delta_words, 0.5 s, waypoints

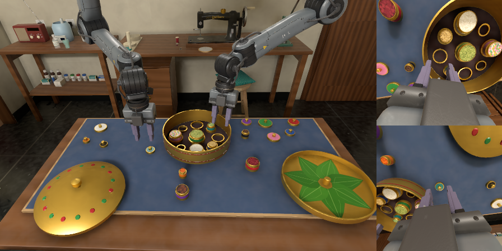R -166 490 591, 0 100 0, -100 0 5, 38. L 109 498 682, -7 99 -15, -93 -1 37, 40. Base. Camera 596, -2 60 80, 100 3 0

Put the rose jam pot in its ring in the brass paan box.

R right 118 down 32 near 89 tipaway 0 L right 89 down 19 near 145 tipaway 8 ccw 18 tipright 2 open 18 B500500500
